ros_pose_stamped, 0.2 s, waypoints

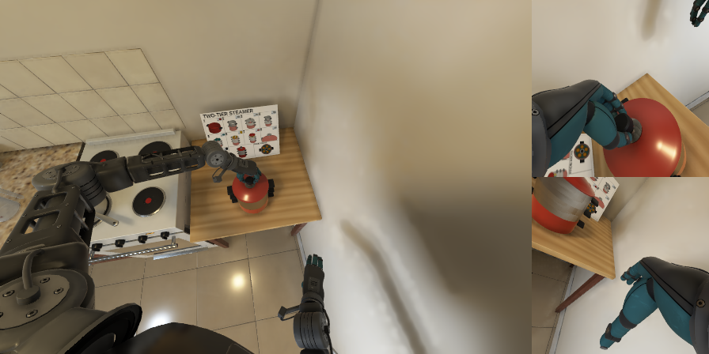R 267 -132 988, 16 -15 -98, 97 20 13, 96, tips 15 -12 123, 21 106 124, 4 106 125, -13 107 122. L 494 237 1053, -1 0 -100, -54 84 0, 28, tips 16 -25 124, 24 -68 125, 6 -67 125, -11 -43 55. Base. Head 25 63. Camera 217 27 1750, 41 19 -89, 43 -90 0
right_pose: {position: {x: 0.2672, y: -0.1316, z: 0.9878}, orientation: {x: 0.631, y: 0.768, z: -0.006, w: 0.111}}
right_gripper: {position: 0.0960}
right_thumb: {thumb_x: 0.0150, thumb_y: -0.0120, thumb_z: 0.1231}
right_index: {index_x: 0.0211, index_y: 0.1057, index_z: 0.1242}
right_middle: {middle_x: 0.0040, middle_y: 0.1064, middle_z: 0.1253}
right_ring: {ring_x: -0.0125, ring_y: 0.1067, ring_z: 0.1216}
left_pose: {position: {x: 0.4942, y: 0.2375, z: 1.0527}, orientation: {x: 0.283, y: -0.959, z: 0.000, w: 0.006}}
left_gripper: {position: 0.0280}
left_thumb: {thumb_x: 0.0162, thumb_y: -0.0245, thumb_z: 0.1242}
left_index: {index_x: 0.0242, index_y: -0.0681, index_z: 0.1253}
left_middle: {middle_x: 0.0062, middle_y: -0.0669, middle_z: 0.1251}
left_ring: {ring_x: -0.0108, ring_y: -0.0435, ring_z: 0.0553}
base: {forward: 0.0000, left: 0.0000, turn_left: 0.000}
head: {pan: 0.441, tilt: 1.100}

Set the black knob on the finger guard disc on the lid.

right_pose: {position: {x: 0.2666, y: -0.1320, z: 0.9869}, orientation: {x: 0.633, y: 0.766, z: -0.007, w: 0.111}}
right_index: {index_x: 0.0211, index_y: 0.1056, index_z: 0.1243}
right_ring: {ring_x: -0.0126, ring_y: 0.1067, ring_z: 0.1216}
left_pose: {position: {x: 0.4960, y: 0.2383, z: 1.0507}, orientation: {x: 0.060, y: -0.998, z: -0.003, w: -0.002}}
left_gripper: {position: 0.0135}
left_thumb: {thumb_x: 0.0172, thumb_y: -0.0452, thumb_z: 0.1182}
left_index: {index_x: 0.0225, index_y: -0.0579, index_z: 0.1226}
left_middle: {middle_x: 0.0057, middle_y: -0.0585, middle_z: 0.1216}
left_ring: {ring_x: -0.0103, ring_y: -0.0430, ring_z: 0.0557}
head: {pan: 0.433, tilt: 1.099}
